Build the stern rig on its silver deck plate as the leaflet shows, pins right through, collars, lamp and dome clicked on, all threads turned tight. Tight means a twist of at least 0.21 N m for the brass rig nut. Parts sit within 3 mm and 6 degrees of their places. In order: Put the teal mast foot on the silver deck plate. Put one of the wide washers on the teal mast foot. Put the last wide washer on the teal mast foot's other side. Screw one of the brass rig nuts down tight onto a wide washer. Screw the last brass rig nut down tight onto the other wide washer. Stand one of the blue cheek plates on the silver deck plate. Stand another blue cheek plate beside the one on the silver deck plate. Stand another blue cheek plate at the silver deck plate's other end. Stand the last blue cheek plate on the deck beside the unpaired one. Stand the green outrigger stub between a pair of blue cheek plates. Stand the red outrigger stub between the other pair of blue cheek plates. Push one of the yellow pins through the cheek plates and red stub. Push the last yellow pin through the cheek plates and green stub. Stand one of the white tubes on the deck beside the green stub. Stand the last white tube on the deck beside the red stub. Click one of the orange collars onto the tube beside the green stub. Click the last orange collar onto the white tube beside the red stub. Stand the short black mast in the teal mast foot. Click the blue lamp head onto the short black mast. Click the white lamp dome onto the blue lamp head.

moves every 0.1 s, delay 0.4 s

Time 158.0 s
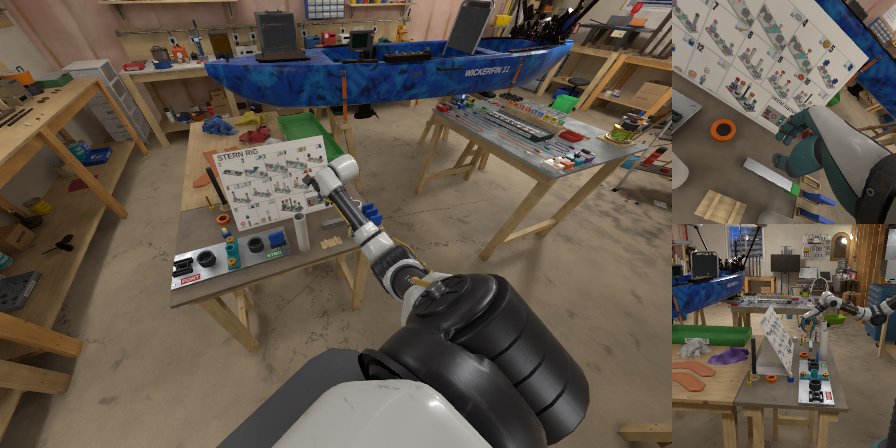C547 R492638410495600499463499593020t515530624i524564626m507565626r490540566l479540559e537612318 E459547

R542502509502501498500
R533501506
R523500504501501499500
R513500502501501499500
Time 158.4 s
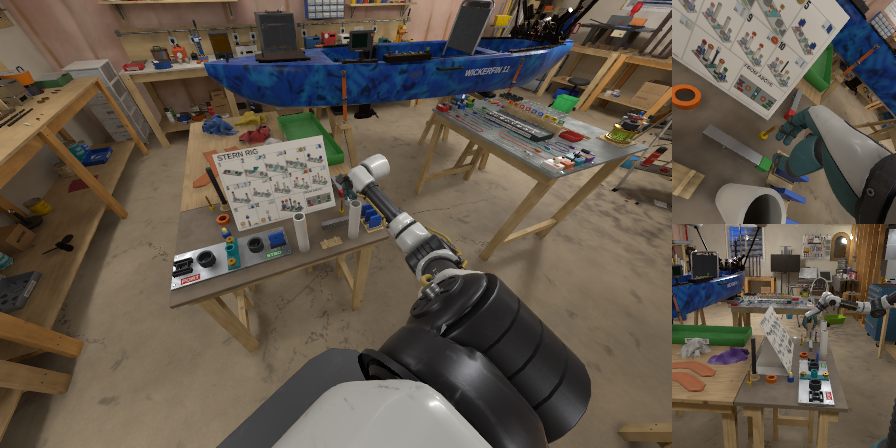C547 R516642416497600498462501593020t515530624i524564626m507565626r490540566l479540559e556604320 E459547

hold
hold
R500498499
hold
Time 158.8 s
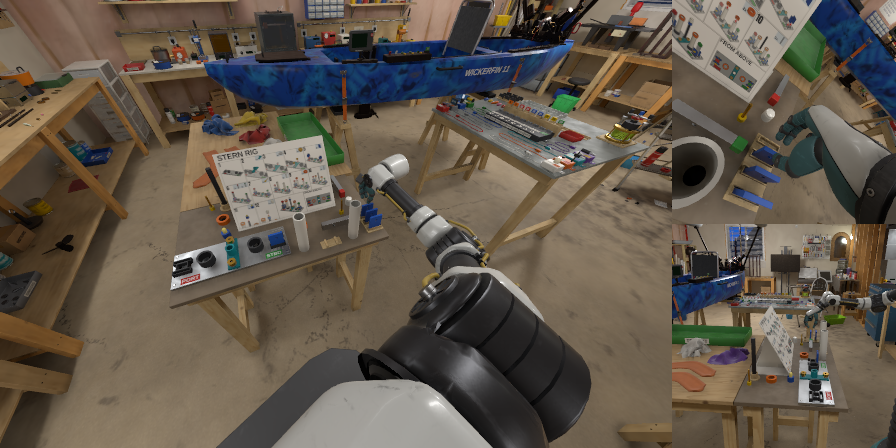C547 R530643419499600500464500593020t515530624i524564626m507565626r490540566l479540559e565599320 E459547

hold
hold
R498507499
R498516499500500499500
R498519499
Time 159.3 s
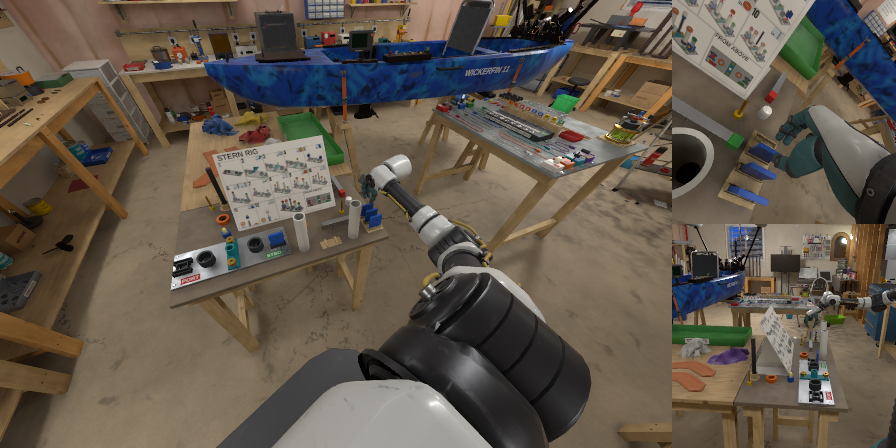C547 R532643420500600500464499593020t515530624i524564626m507565626r490540566l479540559e565599320 E459547

R499516499500500499500
R499513499
R499511499
R499505499
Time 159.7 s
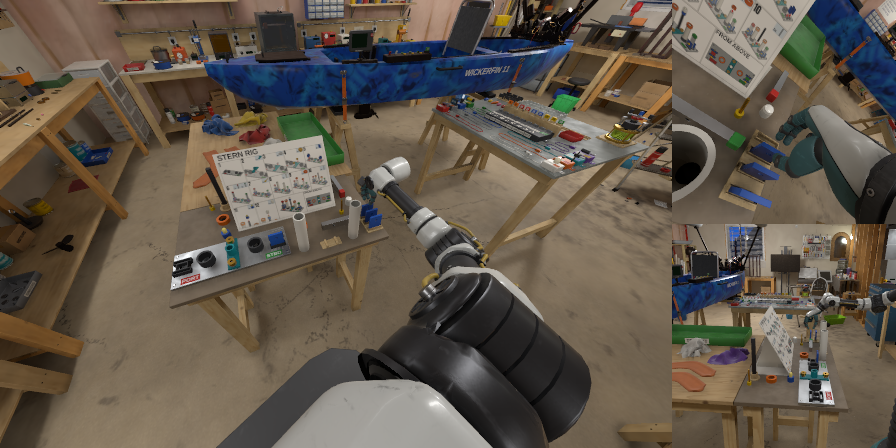C547 R532646420500600500464500593020t515530624i524564626m507565626r490540566l479540559e563600320 E459547

hold
R500499498
Rt500504500i500494500m500494500
hold
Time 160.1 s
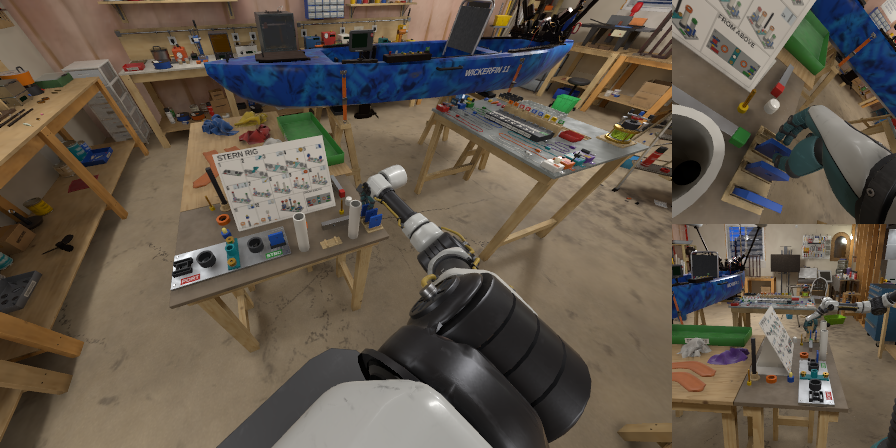C547 R531653420501600500464500593020t515530624i524564626m507565626r490540566l479540559e560603319 E459547

Rt500504500i500494500m500494500
Rt500504500i500493499m500494499
Rt500504500i500494499m500494499
Rt500504500i499494500m500494500
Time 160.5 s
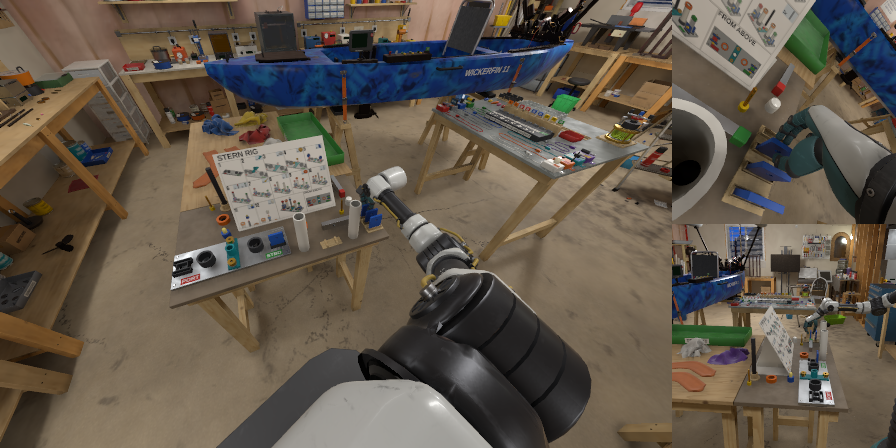C547 R532654420501600500464500593016t515531624i524562626m507562626r490540566l479540559e560603319 E459547

Rt500501500i499500500m499500500
Rt501508497i499497498m499498498r500500499l500500499
Rt502515494i498495497m499495496r500500497l500500497
Rt502518493i498492497m500492496
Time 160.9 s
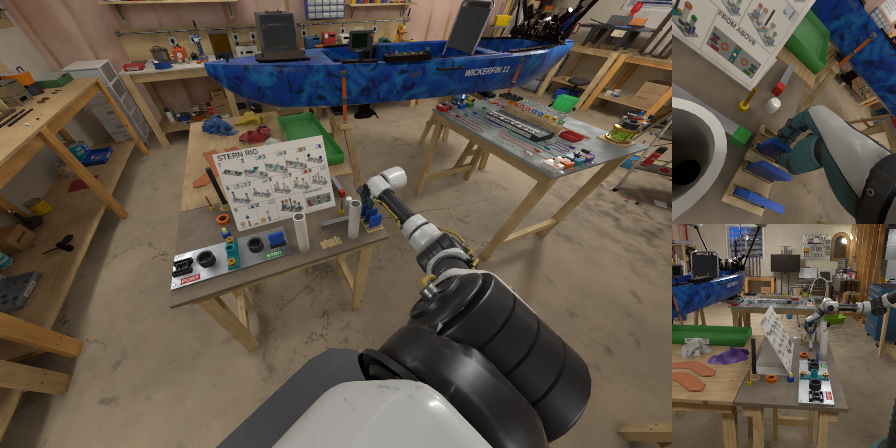C547 R532654420501600500464500593006t515535624i524555625m507556625r490540566l479540559e560603319 E459547

Rt502516494r500500497
Rt501515495r500500497l501501498
Rl501501498
Rr500500497l501501498
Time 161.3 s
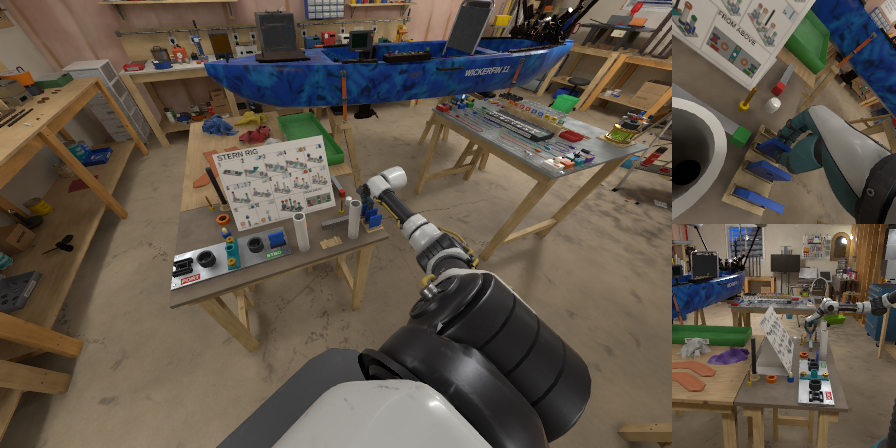C547 R532654420501600500464500593004t515536624i524555625m506555625r490540565l479540558e560603319 E459547

Rr500500497l500500498
hold
R499493499r500501497l500500498
R499485499
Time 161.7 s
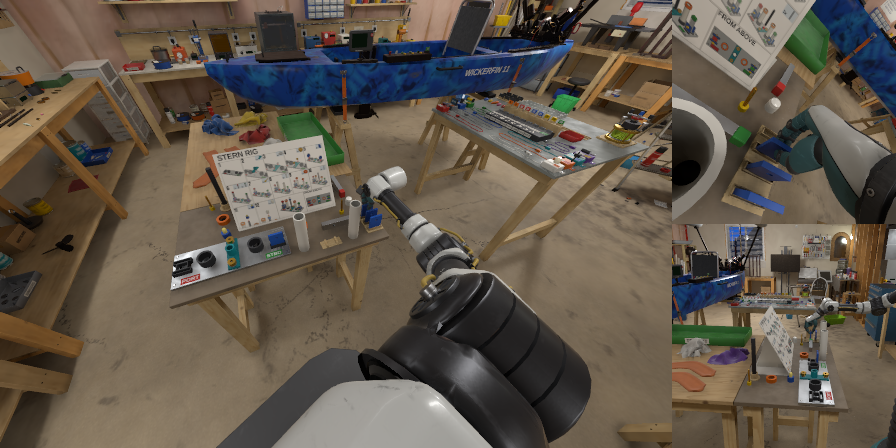C547 R532654420501600500464500593003t515537624i523555625m507555625r490540561l479540555e560603319 E459547

R497478499
R493476498r499501499l500501499
R483476498500499501500
R471477497501499502500
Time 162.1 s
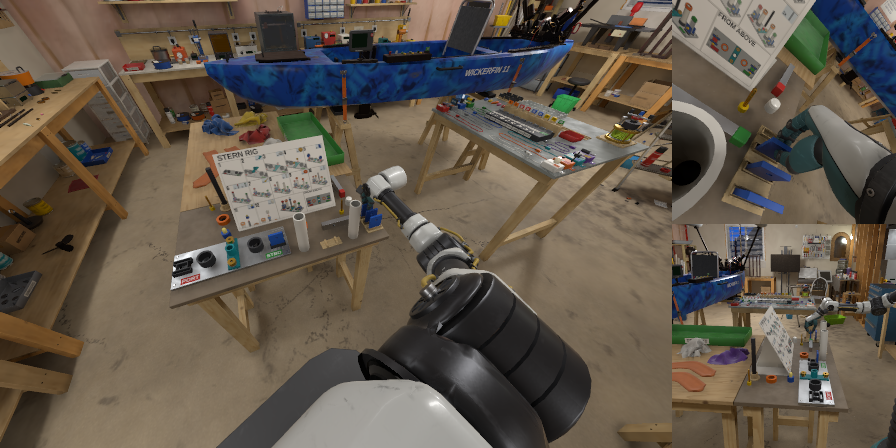C547 R531653420501600500464500593003t515537624i523555625m507555625r490541558l479541553e560603319 E459547

R457479495501499502500r500501499
R447481492502499502500
R441486489501499502500
R439491486501500503500
